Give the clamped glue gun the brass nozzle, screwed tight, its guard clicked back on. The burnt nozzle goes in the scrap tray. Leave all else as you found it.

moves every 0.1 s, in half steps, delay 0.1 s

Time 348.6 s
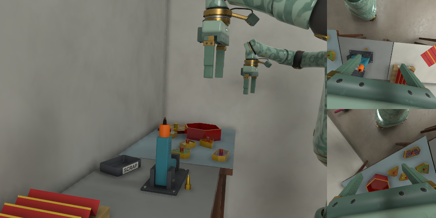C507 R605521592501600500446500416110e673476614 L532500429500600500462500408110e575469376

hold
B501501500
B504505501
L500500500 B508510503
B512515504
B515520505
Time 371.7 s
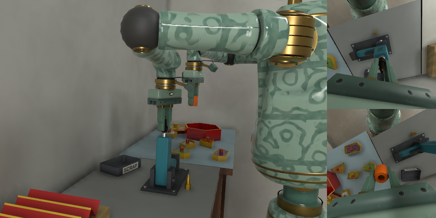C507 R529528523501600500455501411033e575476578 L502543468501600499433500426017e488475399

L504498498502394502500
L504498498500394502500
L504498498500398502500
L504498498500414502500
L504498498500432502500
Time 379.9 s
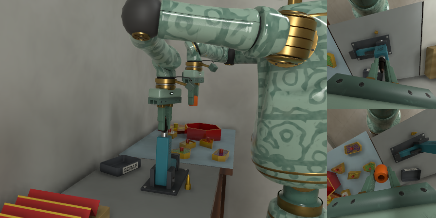C507 R529528523501600500455501411033e575476578 L502543468501600500444500417017e488468401

L504496500500390502500
L504494500500388502500
L504494500500388502500
L504494500500394502500
L504492500500414502500
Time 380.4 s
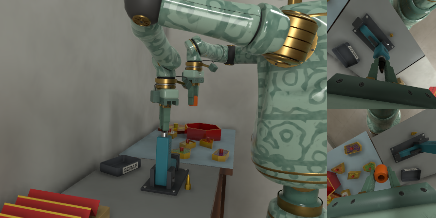C507 R529528523501600500455501411033e575476578 L502543468500600500544500410017e489461402

L508496502500436500500e523420538
L508498502500444498500e552366577
L506496502500448500500e568370589
L504494502502468502500e549424557
L504494502502488500500
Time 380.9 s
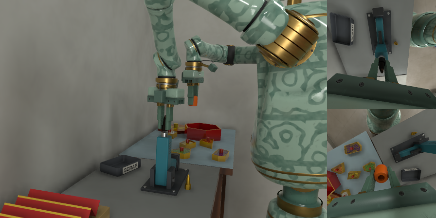C507 R529528523501600500455501411033e575476578 L502542467500600499586500448017e499437416

hold
hold
L494488510502510502500
L482484522502520502500
L457506541504536504500
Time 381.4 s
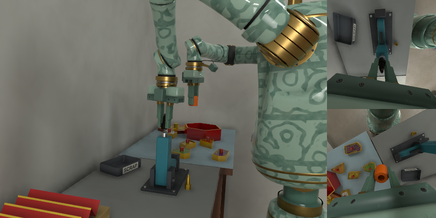C507 R529528523501600500455501411033e575476578 L501541469499600500585501447017e501434418

L439538555504550508500
L431554561504558510500e464584521
L431554563506560510500e460606511
L431554563506560512500e464622505
L429554561504558512500e478616516
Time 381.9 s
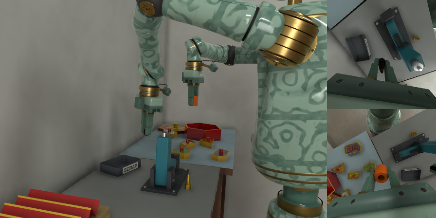C507 R529528523501600500455501411033e575476578 L484552484494600505549507413017e493453422

L427556561502558514500
L429556563502558514500
L433554563502558516500
L439554555502552514500
L459552535502534510500
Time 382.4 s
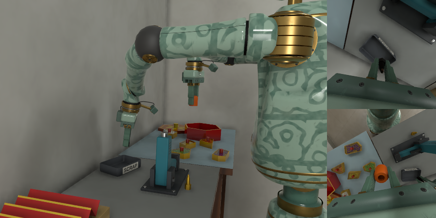C507 R529528523501600500455501411033e575476578 L465567501488599511497511401017e492479432

L482544518502518506500
L496524508
L500508500
L500500500500500502500
hold
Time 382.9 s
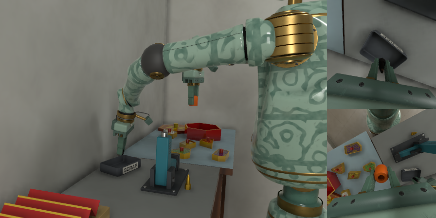C507 R529528523501600500455501411033e575476578 L461575504486598514484511402017e496490438

hold
hold
L500520502
L498542506
L500550504
L500544500
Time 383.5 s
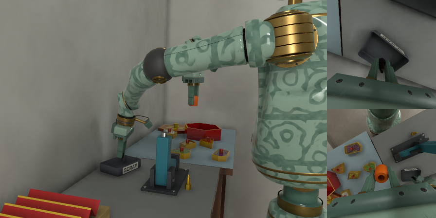C507 R529528523501600500455501411033e575476578 L461579505486598513484511402017e498494440

L500534498
L502524500
L500512500
L500504500500500500513
hold
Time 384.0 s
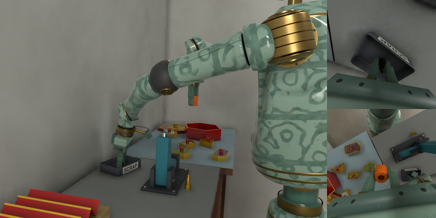C507 R529528523501600500455501411033e575476578 L461588505485598513484511402017e501501443

hold
hold
hold
hold
L500474500
L500448500e476454484
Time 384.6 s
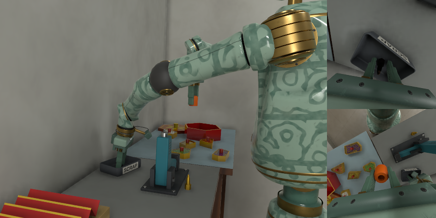C507 R529528523501600500455501411033e575476578 L461588505485598514484511402030e501501443

L502434496
L508430494500500498505
L524424480498500498500
L545422463496498496500
L557420453494498494500e477414444
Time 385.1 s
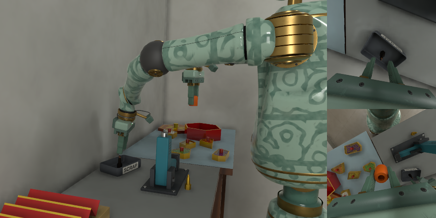C507 R529528523501600500455501411033e575476578 L463571504486598513484511402035e494486435

L559420449494498494500
L559422449494498494500
L561422449494500492500
L565424449494500492500
L569428449494498494500
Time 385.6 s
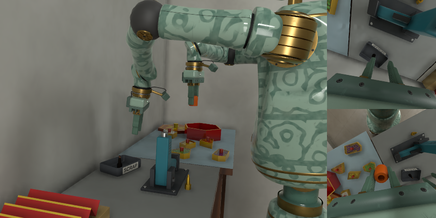C507 R529528523501600500455500411033e575476578 L479549490490599509486508401035e490464420

L579440450494498494500
L587452450492498492500
L593468450492498492500
L597482452494498494500
L601502456494498494500
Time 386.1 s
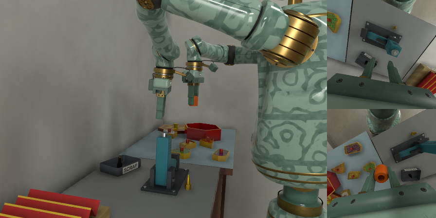C507 R529528523501600500455501411033e575476578 L501535477495600504488504401035e492449410

L597522460494498494500
L579552466
L559580473496500496500
L534598485498498496500
L514604494
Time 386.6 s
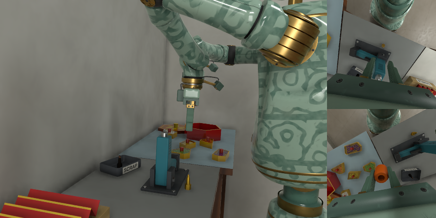C507 R529528523501600500455501411033e575476578 L523544466499600500490500401035e493450415

L506604498
L504600498e488594514
L502580498e490592494
L502556498e494574486
L500528498e498540488
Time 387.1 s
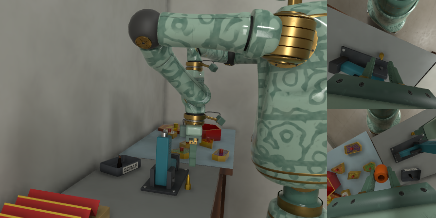C507 R529528523501600500455501411033e575476578 L525571465500600500490500400035e489474420

hold
hold
hold
hold
L492516500e500524488
L486534498500502500500e500546478
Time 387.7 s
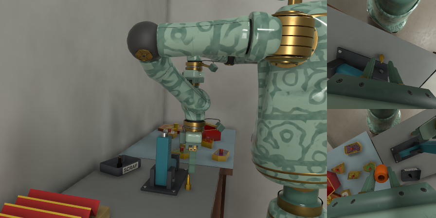C507 R529528523501600500455501411033e575476578 L525575465500600500490500400035e489479419

L488548498e502552484
L496554498e506550496
L500546500e508548494
L502532500e508544486
L502518498e506528488
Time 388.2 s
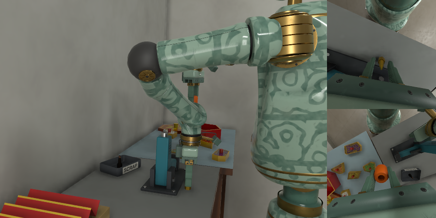C507 R529528523501600500455501411033e575476578 L523587465500600500490500401035e490492415

hold
hold
L500498500
L500498500500502500465
hold
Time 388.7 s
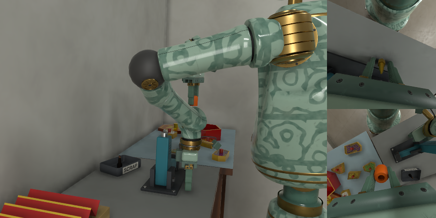C507 R529528523501600500455501411033e575476578 L523589465500600500489500401035e491496414

L500500500500500500500
hold
hold
hold
L502476500
L502450500
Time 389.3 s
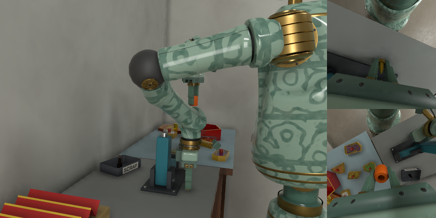C507 R529528523501600500455501411033e575476578 L523589465500600500489500401017e491495414

L500426500
L500410500
L502402500
L502400498498494500500
L498398500498482500500
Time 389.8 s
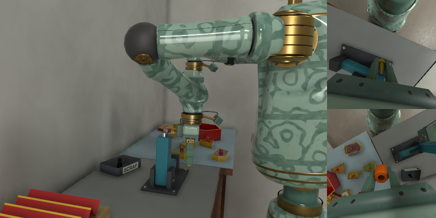C507 R529528523501600500455501411033e575476578 L523566465500600500490500401017e488481412

L496398502500470500500
L492398502500462500500
L484404502500454498500
L466420505500440498500
L444440507500430500500
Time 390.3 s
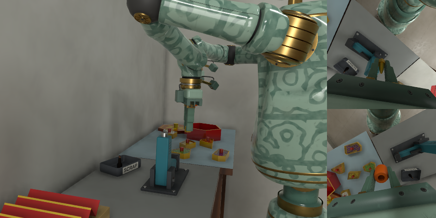C507 R529528523501600500455501411033e575476578 L520540465500600500524500403017e490459407

L430466509500428500500
L428490511500432500500e510470496
L446510509500450500500e512466514
L468518505500472502500e512468522
L486512502500488502500e506484512
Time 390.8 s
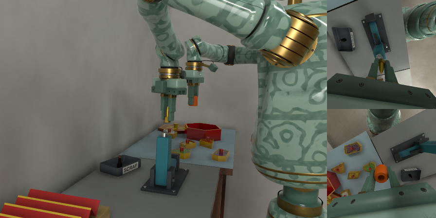C507 R529528523501600500455501411033e575476578 L504535468501600500571499430017e493448405

Le502496504
L500500498
hold
hold
L502516498
L500532498e496510512
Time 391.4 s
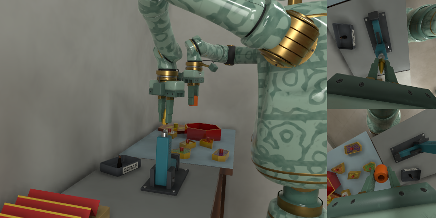C507 R529528523501600500455501411033e575476578 L502537468500600500575500434017e494446406

L500532498
L500520500502508500500
L502510500500544500500
L500504498500586500500
L500504498500604500500
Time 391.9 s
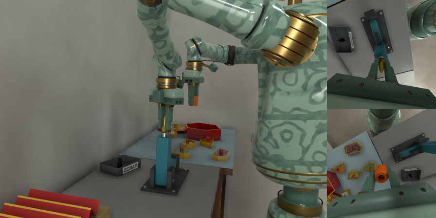C507 R529528523501600500455501411033e575476578 L502543468500600500565500424017e492449408

L500506498500608500500
L500506498500608500500
L500506498498610500500
L500506498498610500500
L500506498500608500500
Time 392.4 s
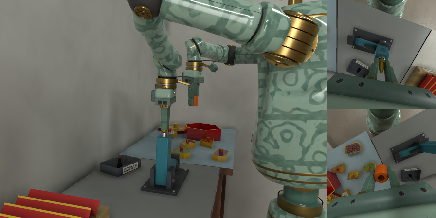C507 R529528523501600500455501411033e575476578 L502543468500600500471500404017e490457404

L500506498498608500500
L500506498498610502500
L500506500500610502500
L500506500498608502500
L500506498498608502500
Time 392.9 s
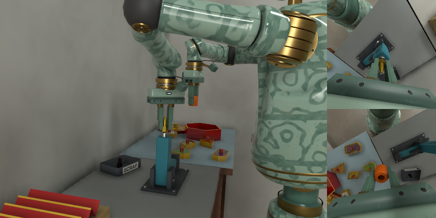C507 R529528523501600500455501411033e575476578 L502543468500600500403500475017e489465401

L500506498500610502500
L502506498500610502500
L502506498498608502500
L502506498500608502500
L502506498500610502500
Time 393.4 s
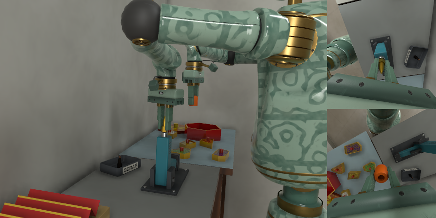C507 R529528523501600500455501411033e575476578 L502543468501600500428500569017e488472399

L502506498500610502500
L502506498500610502500
L502506498500610502500
L502506496500608502500
L502506496500608502500
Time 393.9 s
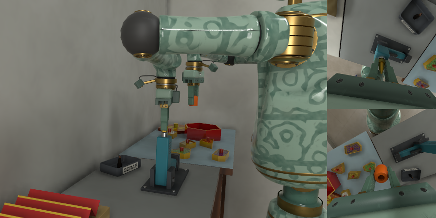C507 R529528523501600500455501411033e575476578 L502543468501600500522500598017e488478398

L502506496500610502500
L502506496500610502500
L500506496500610500500
L500506494500610500500
L500506494500608500500
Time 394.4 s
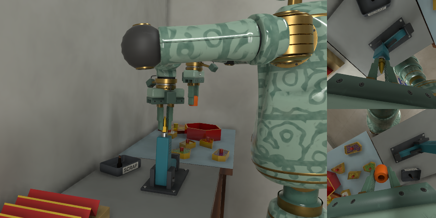C507 R529528523501600500455501411033e575476578 L502543468500600500595500532017e489485398

L500506494500608500500
L500506494500606500500
L500506494500588500500
L500506494500568500500
L502506494500560500500e522584502
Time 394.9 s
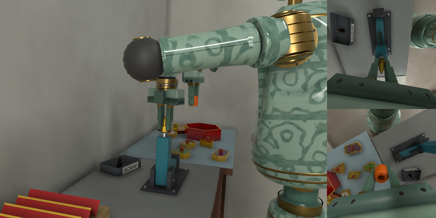C507 R529528523501600500455500411033e575476578 L502543468500600500581500441017e490491397

L500506494500550500500e540626509
L500506494500528498500
Le514532500
L498506494500502500500
hold
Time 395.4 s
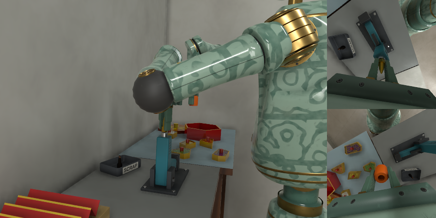C507 R529528523501600500455500411033e575476578 L502543468500600500556500417017e495508399

hold
L500504496500500500513
L502502498500492500500
L502498500502454500500
L502496502500412500500
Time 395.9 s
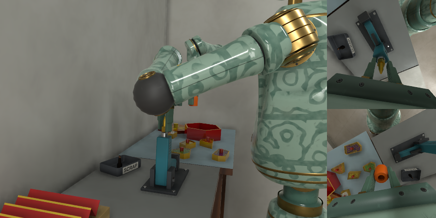C507 R529528523501600500455501411033e575476578 L502543468500600499558500418030e495508399

L502496502500394500500
L500498500500390500500
L500498500500390500500e492476496
L502498500500390500500
L502498500500390500500
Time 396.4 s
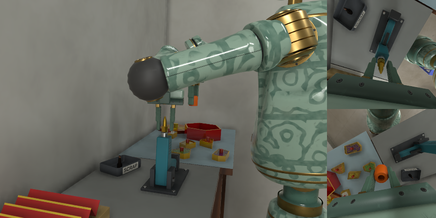C507 R529528523501600500455501411033e575476578 L502543468500600500599500489030e492500398

L500498500500390500500
L500500500500390500500
L502500500500390500500
L502498500500390500500e494476498
L500498500500390500500
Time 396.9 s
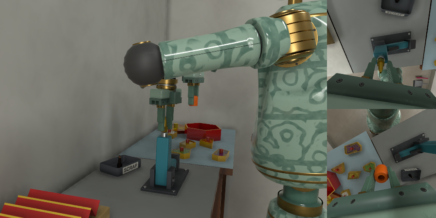C507 R529528523501600500455501411033e575476578 L502543468500600500551500586030e490492398

L500500498500390500500
L502498500500390500500
L502498500500390500500
L502498500500390500500e498480502
L500500500500390500500
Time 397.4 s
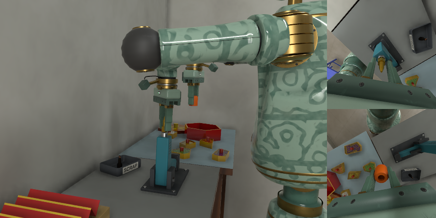C507 R529528523501600500455501411033e575476578 L502543468500600500460500592030e489485398

L500500500500390500500
L502498500500390500500
L502498500500390500500
L502500500500390500500
L500500500500390500500
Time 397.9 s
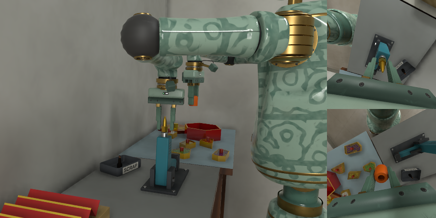C507 R529528523501600500455501411033e575476578 L503543468500600500400500501030e488478399

L500498500500390500500
L502498498500390500500e500480502
L502498498502388500500
L502498500502390500500
L500498500500390500500
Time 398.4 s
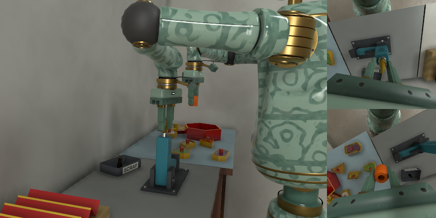C507 R529528523501600500455501411033e575476578 L503543468500600500441500420030e488472400

L500500500500390500500
L502500500502390500500
L502498500502398500500
L500498500500436500500
hold
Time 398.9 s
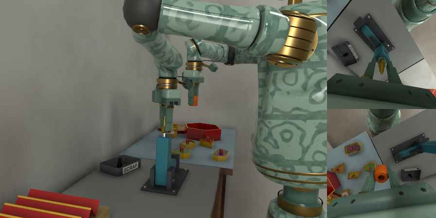C507 R529528523501600500455501411033e575476578 L503543468500600500547500412030e489464402

L502500500500498500500
L502500498500500500470
hold
hold
L500498500
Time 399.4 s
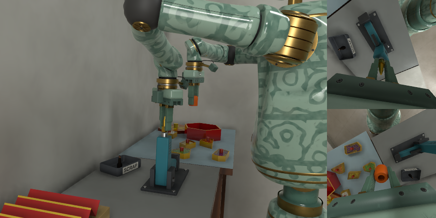C507 R529528523501600500455501411033e575476578 L503543468500600500556500417017e489463402

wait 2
L500498500500544500500
L500498498500588500500
L500498498500602500500
L500498500500604500500
L500498500500604500500e498532490
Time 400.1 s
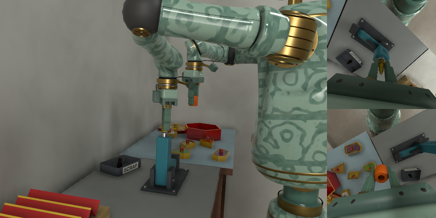C507 R529528523501600500455501411033e575476578 L503543468500600500508500400017e488467401

L498498500500604500500
L498498500500604500500
L498498500498604500500
L498498502498604500500
L498498502498604500500
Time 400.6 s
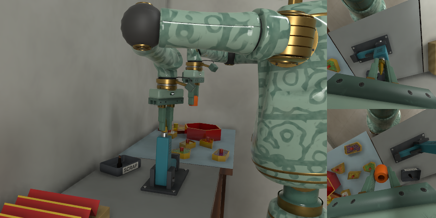C507 R529528523501600500455501411033e575476578 L503543467500600500422500438017e488474398

L498498502500604500500
L498498502500604502500
L500498504500604502500
L500498504500604502500
L500498504500604502500
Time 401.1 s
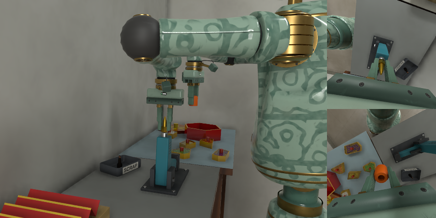C507 R529528523501600500455501411033e575476578 L502543467500600500405500531017e488480397

L502498504500606502500
L502498504500604502500e502530502
L502498504500604502500
L502498502500606502500
L504500502500604500500
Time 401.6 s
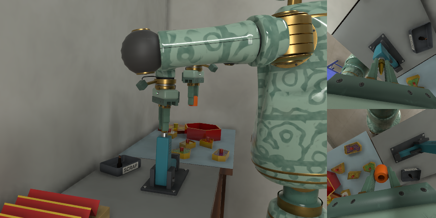C507 R529528523501600500455501411033e575476578 L501543467500600500463500593017e489487397

L504500502500604500500
L504500502500604500500
L504500500500604500500
L504500500502604500500
L504500498500604500500
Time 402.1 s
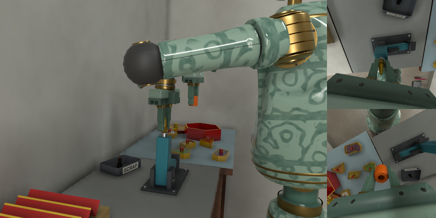C507 R529528523501600500455501411033e575476578 L501543468500600500565500576017e490493398

L504500498500604500500e508530500
L504500498502604500500
L502500496500604500500
L502500496500604500500
L502500496500604500500e512532500
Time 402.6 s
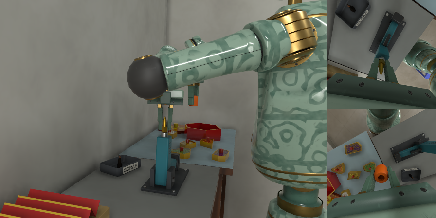C507 R529528523501600500455500411033e575476578 L502543469500600499600500498017e492500399

L500500494500604500500
L500500494500596500513
L500500496500558500500
L500500498500520498500
hold
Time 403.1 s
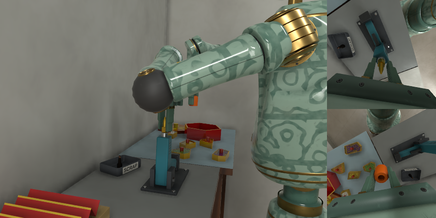C507 R529528523501600500455501411033e575476578 L502543468499600500559500419030e495507399

L502498500500500500500
hold
hold
hold
L502500500500456500500
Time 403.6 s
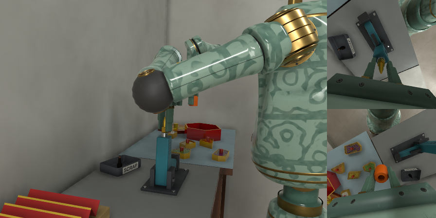C507 R529528523501600500455501411033e575476578 L502543468500600500556500417030e495507399

L502500500500410500500e492480496
L500498500500394500500
L500498500500394500500
L500498500500394500500
L500498500500394500500
